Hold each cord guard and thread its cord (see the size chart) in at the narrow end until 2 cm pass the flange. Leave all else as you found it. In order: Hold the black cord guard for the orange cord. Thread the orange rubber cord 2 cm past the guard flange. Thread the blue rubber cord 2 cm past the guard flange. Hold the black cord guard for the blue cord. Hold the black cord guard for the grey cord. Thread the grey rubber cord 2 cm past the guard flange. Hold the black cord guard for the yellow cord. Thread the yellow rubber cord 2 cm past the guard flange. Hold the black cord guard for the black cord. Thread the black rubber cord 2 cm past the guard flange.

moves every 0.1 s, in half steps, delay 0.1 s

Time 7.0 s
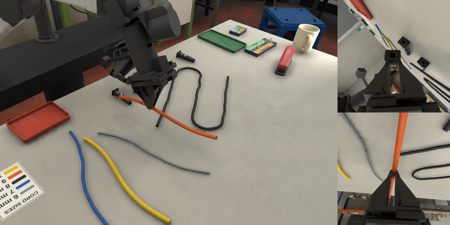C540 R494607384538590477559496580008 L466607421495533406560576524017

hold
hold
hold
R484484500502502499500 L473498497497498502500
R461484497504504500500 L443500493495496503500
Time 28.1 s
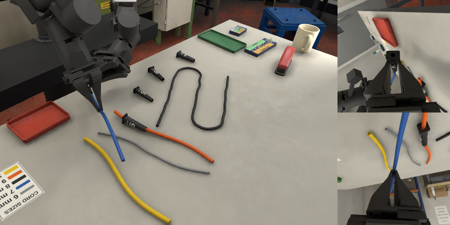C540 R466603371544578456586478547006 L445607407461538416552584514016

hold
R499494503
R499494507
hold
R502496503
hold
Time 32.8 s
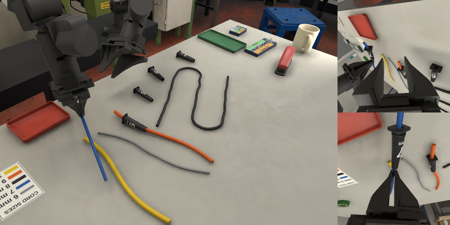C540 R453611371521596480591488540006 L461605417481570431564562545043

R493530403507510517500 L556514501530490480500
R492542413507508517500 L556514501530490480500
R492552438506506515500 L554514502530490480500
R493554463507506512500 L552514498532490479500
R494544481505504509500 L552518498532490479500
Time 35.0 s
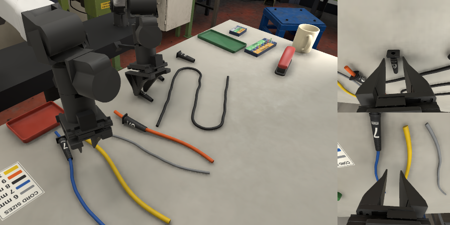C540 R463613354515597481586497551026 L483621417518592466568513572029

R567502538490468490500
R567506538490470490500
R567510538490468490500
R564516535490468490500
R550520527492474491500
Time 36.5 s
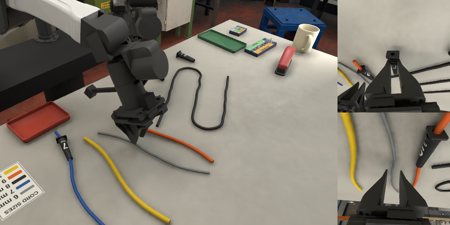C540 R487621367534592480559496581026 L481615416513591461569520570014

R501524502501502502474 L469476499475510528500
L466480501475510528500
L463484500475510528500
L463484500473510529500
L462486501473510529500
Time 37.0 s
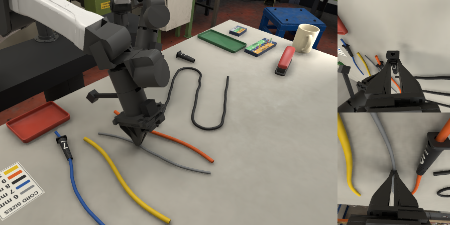C540 R487624367533592480559496580004 L473610416488581443566550556014

L462486501475508528500
R498510504 L462488501476510530500
R494492506 L462490501474510531500
R489466509 L463490503473510529500
R485432513 L463490503475510528500
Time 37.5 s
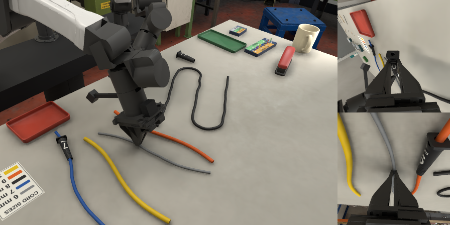C540 R487624367533592480559496580004 L464609416464561429554576537014

R485404513 L463490503475510528500
R487392510 L463490503473510529500
R489402509 L468496504477510529500
R492436507 L475502505482508524500
L481504506488506519500
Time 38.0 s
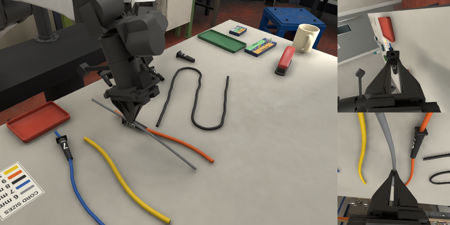C540 R483606370532593481559496580004 L455607416447533422536592514014

L488504507494504510500
hold
hold
hold
hold
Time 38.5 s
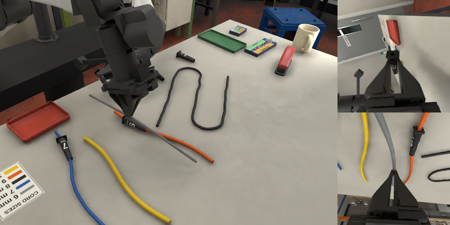C540 R482604371531593481559496580004 L452607417443524422529595508014

R517480506500502491500 L521498497499500503500
R533478509503504485500 L545494490
R550480504505508476500 L568492482497494506500
R559494494508512470500 L582492479492486509500
R563504497512512468500 L591494478491484512500
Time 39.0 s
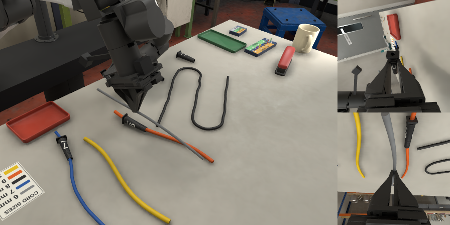C540 R487601371538591482561490578004 L460606415444522420527596507014

R556508498513512470500 L595494476491484512500
R551502496513512470500 L594492474490484510500
R545492495511514466500 L589492475490484510500
R542484497510514465500 L573494475492486509500
R543482499511512464500 L556496477493490508500
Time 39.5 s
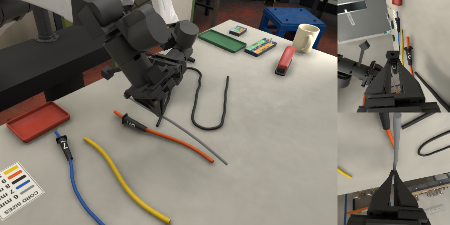C540 R501603371559579486563466569004 L482604409454510412517598502014

R544484500512512465500 L532498487
R541488500511512466500
R539492501512512468500 L503502498
R541492500512512468500
R541490500512514465500
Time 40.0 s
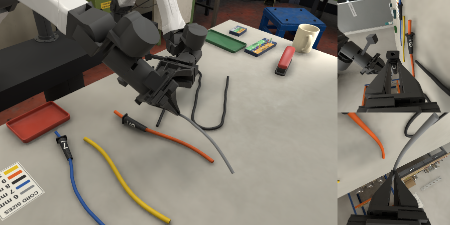C540 R511602371578561485557442559004 L489603406458506409514599500014

R538488502511514466500
R527492508509510472500
R518490515506506478500
hold
R503492510502500495500
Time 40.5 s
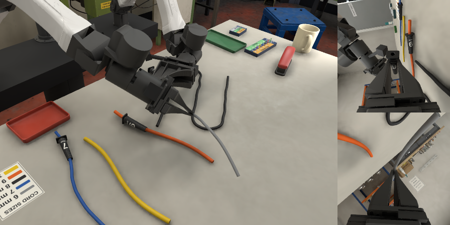C540 R519601372589542481546425547004 L490603406458506409514599500014

hold
hold
hold
L512498505504508502509
L522496510505518504500
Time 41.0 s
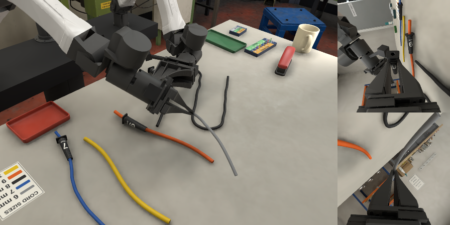C540 R519602373589542481545424547004 L490603406458506409514599500014

L527492515506524506500
L527492515506526506500
L527492515507526505500
L528494514506524503500
L522496510504518502500
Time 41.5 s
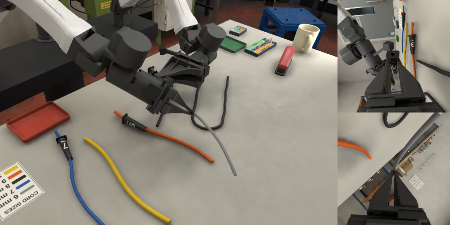C540 R519602373589542481545424547004 L495601409442508419510599502015

L516498507502514503500
hold
hold
hold
hold
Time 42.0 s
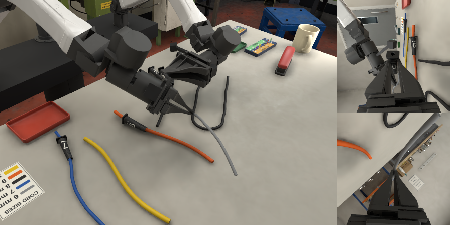C540 R519602373589542481545424547004 L498599411434508425509600503015

R498482505
R496478509
R496478509
R498482505
R499486503
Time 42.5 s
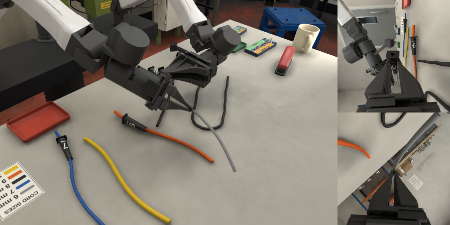C540 R518600374589541482545424547004 L498599411434508425508600503015

hold
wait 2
R500488504
R501488506
R499488510
R495488516
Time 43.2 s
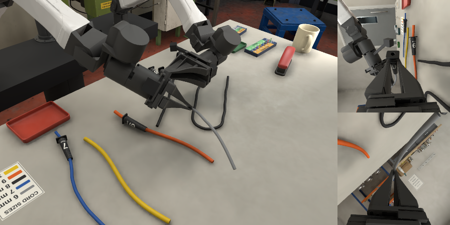C540 R518600374589541482545424547004 L498599411434508425508600503015

R494488526499496498500
R495486535498492497500
R492486543498488497500
R488488553498488497500
R482492558502490499500
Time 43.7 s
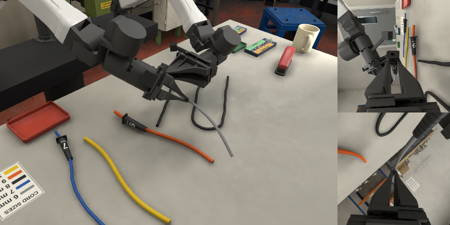C540 R516599382590541487542424550004 L498599411434508425508600503015

R476496562506494503500
R473500561510496506500
R473502557513500506500
R476504551514500508500
R480502546514500508500
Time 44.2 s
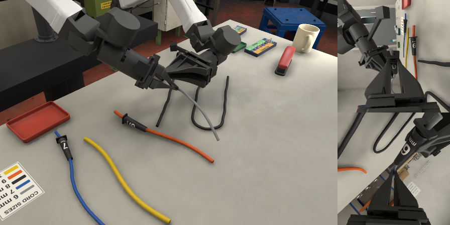C540 R510600395589545491544422545004 L498599411433508426508600503015

R485500538510498506500
R487498530507498505500
R494498522
L504506500502498499500
hold
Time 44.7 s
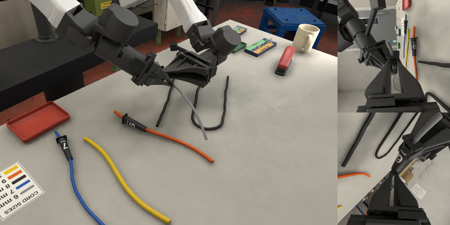C540 R508601399587549492548422540004 L498599411433507426508600503015

L505506497
hold
hold
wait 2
L505504497502496499528
hold
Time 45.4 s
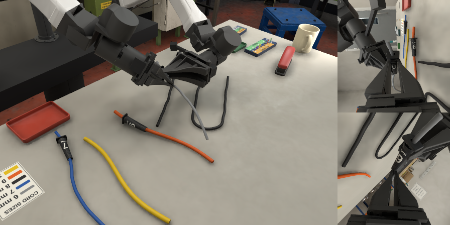C540 R508601399587549492548422540004 L498599411433508426508600503015

hold
hold
L506504503499498498500
L518502520501496497500
R493498511 L531500538502490495500
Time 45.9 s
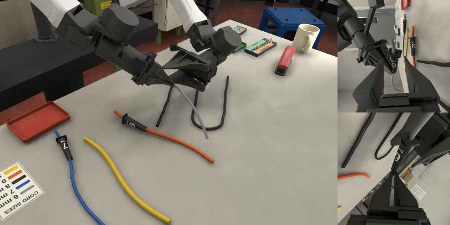C540 R508601400587549492548422540004 L499600412434508426509600503043

R479502496502494503500 L535498549503480489500
R467508478498494508500 L532498553505474481500
R462508462492492514500 L527498551507470475500
R462506453485490522500 L522500552508470474500
R462502450483486526500 L521504553511470475500
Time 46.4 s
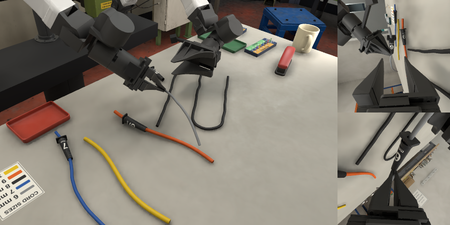C540 R501604395582557495553428545004 L507601424451520415521597511043

R466500453481486527500 L521506553513472474500
R464508454481486527500 L519508554515474473500
R464518456482486529500 L517508555516476472500
R462524457483486530500 L517508555518476471500
R463524455483488530500 L515506556518478471500
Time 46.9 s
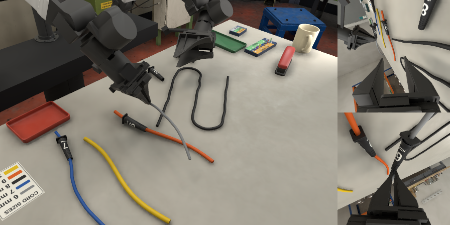C540 R492606384566574493561451562004 L511603437477540411537588530043

R463524455482488529500 L515508556521480472500
R465526455482486529500 L515510556523482471500
R468532460482486529500 L514510557524484473500
R473540465482488529500 L512510558525484475500
R478548473482488529500 L512510558526486474500
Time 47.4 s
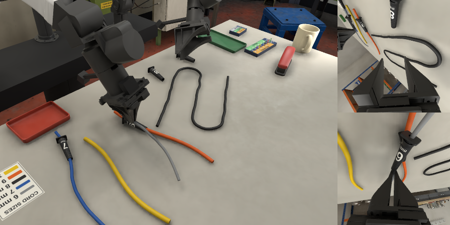C540 R483614374546588487563478575004 L514606451502559419549570552043

R483552478482488529500 L512510558529488474500
R490542487488492519500 L513510559529488474500
R498528497493496508521 L512512558530490476500
R502514499 L509514557533492477500
L510512554533494477500
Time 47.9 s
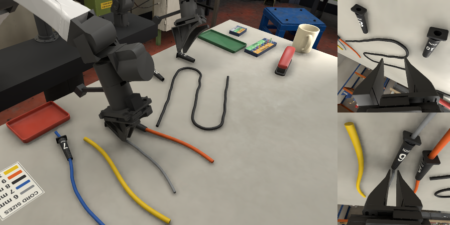C540 R480623370533592480560496580024 L517609465524575438555542572043

L507514553534494478500
L506518552532496479497
R499508503 L504520539528498484500
L503518526521498488500
L501510511
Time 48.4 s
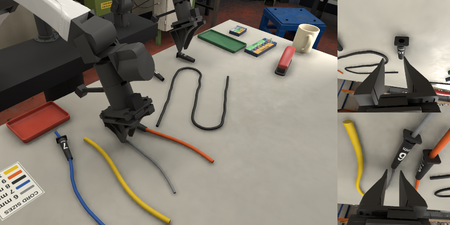C540 R480623370533592480560496580025 L519613476539583460557513582040

L500506504505500497500
hold
hold
R501480497499502503500 L504518507500502496500
R502454487499508503500 L511532512500502491500
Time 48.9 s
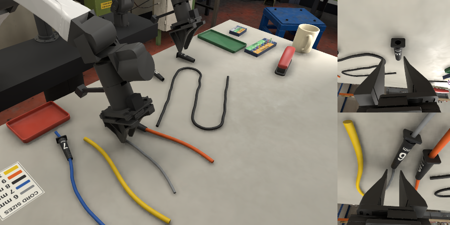C540 R480622369533592480560496580025 L520614478542583462556509582040

R497444467500518500500 L509540511500502491500
R486456443500528500504 L508534507501500493500
R472480422500536500500 L505526504500500496500
R468502415498538501500 L505518504501500497460
R472520435499532503500
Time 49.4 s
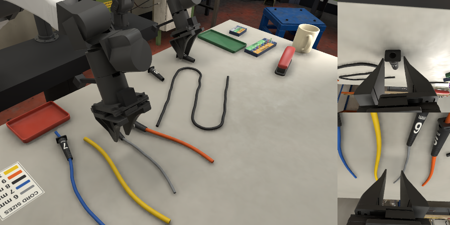C540 R476613355527592472577496563029 L521621479546580462558506581029

R484528461500522500500
R488520479500512500500
R496510493500506500500
hold
R501502497
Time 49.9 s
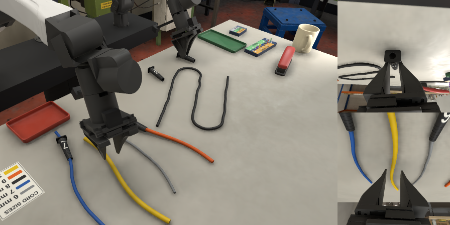C540 R474616350524592469583497555029 L522621479546580461558506581018

hold
R502504499 L495504503501500502500
R504520502499502503500 L489482493498502504500
R504540507500504504500 L479460480493502508500
R501548506500506504500 L462450450485506513500
R501544506500506504500 L445454423473512518500
R502532503 L436468412469514522500
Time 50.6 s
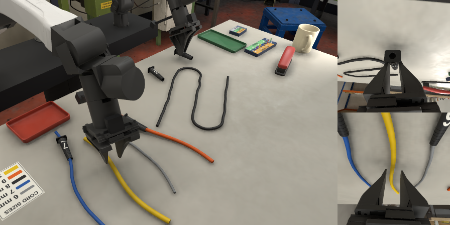C540 R475621351522592469585498553029 L517616474541580457559513580018

R501522502501502502471 L435478410470512524500
R498514501 L436482408470512524500
L433488407470512524500
R498512504 L431492406468514525500
L429496407470514524500
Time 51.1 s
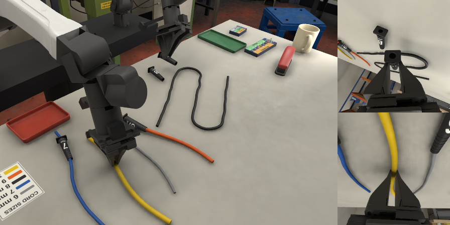C540 R475624351521592468586498552009 L501611452520572434561544566018

L430494409470514524500
R497508502 L430494409470514524500
R495488507 L430496409468514525500
R494462510 L429498407469514527500
R494430517 L428498410471514526500
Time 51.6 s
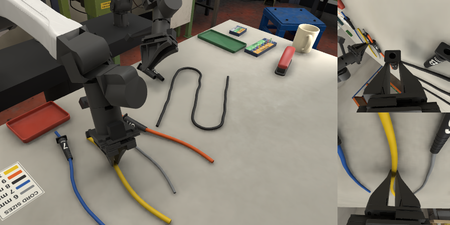C540 R475624351521593468586498552009 L484610429498554416555571544018

R496402518 L432498412473512525500
R498392517 L441498425475512521500
R500400512 L456500447481510515500
R499430507495500496500 L474500471
L487500489496502505500
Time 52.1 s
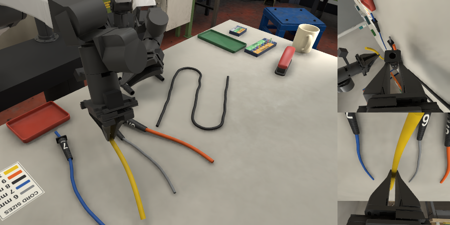C540 R473607356519593470586499552009 L470610410482532407544587522018

hold
L496500498
R498502501
hold
hold
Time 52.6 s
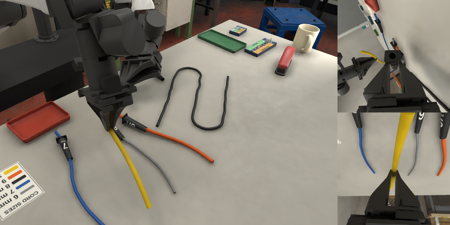C540 R473602356521593468586499552009 L469609409481530407543588520018

hold
hold
hold
R513500523499500498500 L487496514
R526498545496500493500 L478490531499502503500
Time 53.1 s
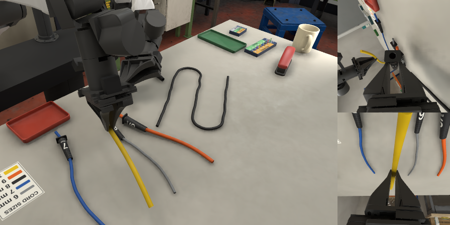C540 R473602356521593468586498552009 L469609409481530407543588520018

R537496562492498482500 L471488546494504510500
R542496566489498472500 L469484547490504515500
R539496565486498467500 L473484534488506516500
R538494563485498465500 L489484518491504512500
R536490563485498465500 L494484506492504507500
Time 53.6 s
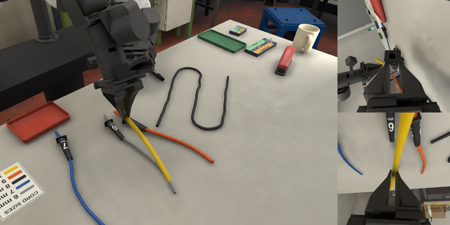C540 R482603370537585462584488553009 L463608418477525406535592516018

R535486561484498463500
R522486552485498469500
R509490541489498476500
R502494524 L501500502
hold
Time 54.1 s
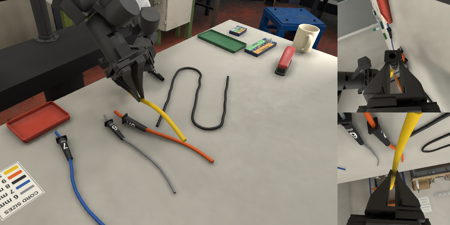C540 R489603384557569455577473558009 L462607419474522406533594512018

hold
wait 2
L504490500500500500509
L508482498498500501500
R503488498497502495500 L508480498
L505482497497500499500
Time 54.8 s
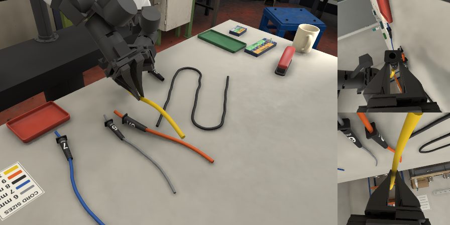C540 R488604385558568455577473558009 L463606419474522406533594513018

R502488496
hold
hold
R502488503
R499490507
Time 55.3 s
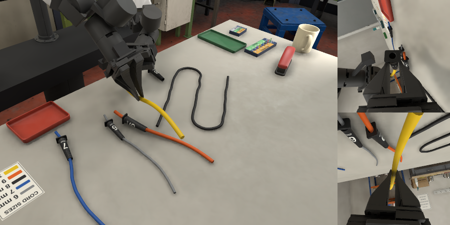C540 R488603385558567455577473558009 L463605419474522406533594513018

R499492507
R501492506499500498500
hold
hold
hold
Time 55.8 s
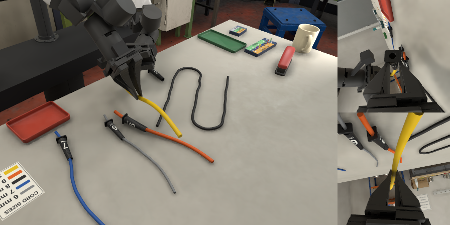C540 R487604387558568455577473558009 L463605419474522406533594513018

hold
R508490498
R509494500
R512494500499500498500
R510494497
hold
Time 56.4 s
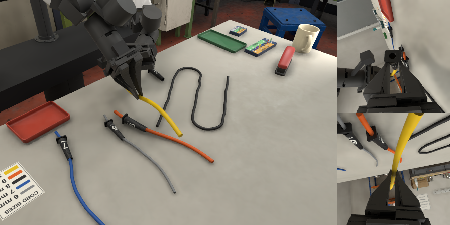C540 R488604386558568455577473558009 L463605419474522406533594513018

R505498502
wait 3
R499496503
R496494505500500496500
R492494509
R493492516
R494488522499498498500
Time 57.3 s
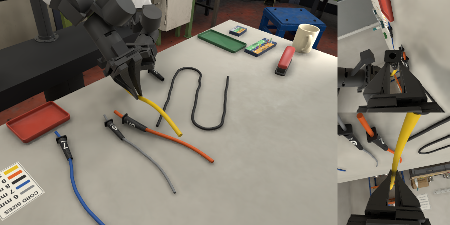C540 R487604387558568455577473558009 L463605419474522406533594513018

R492490527501496497500
R485496538502492499500
R477502545505492502500
R468510553510494506500
R463516556515496510500
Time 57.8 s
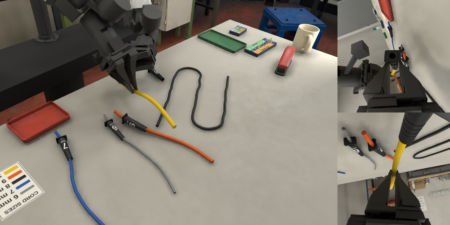C540 R483605395559570459574473561009 L463605419474522406533594513018

R456522557517498513500
R455526555518500515500
R456526552520500519500 L505488497
R461524550520498519500
R466524545517496518500
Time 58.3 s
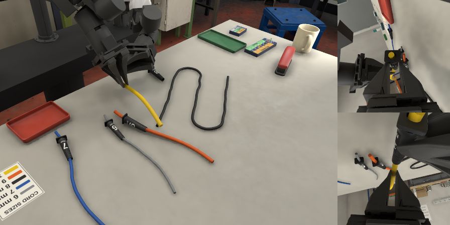C540 R476608405554578467577471557009 L462605420472523407532594513018

R471524537513496515500
R476522530
R480518525509494511500
R481518523
hold
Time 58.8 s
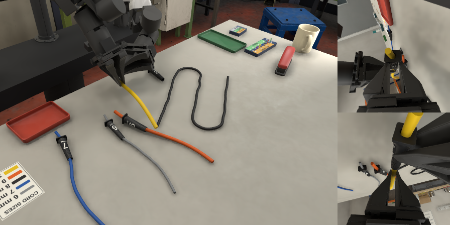C540 R473610409550581471579471554009 L462606420472523407532594514018

hold
R477520525
R475522528509496511500
R474520526
hold
R475518525507494512500
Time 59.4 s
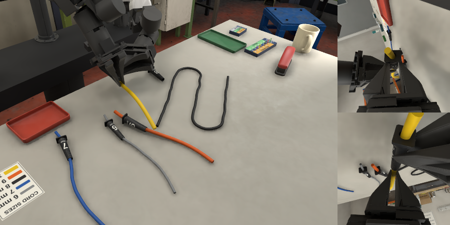C540 R473610409550582471579471554009 L462606420472524407531594515018

R477518525
hold
hold
L512478489491494496525
hold
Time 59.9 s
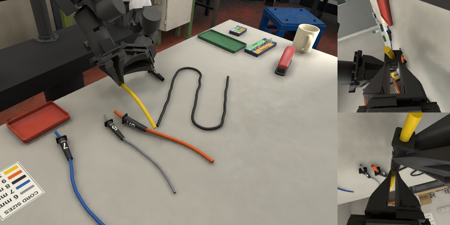C540 R472610410549582471579471554009 L462606420472524407531594515019

hold
hold
L510484497
L519480517496500493500
R493508508 L527480540499502489500
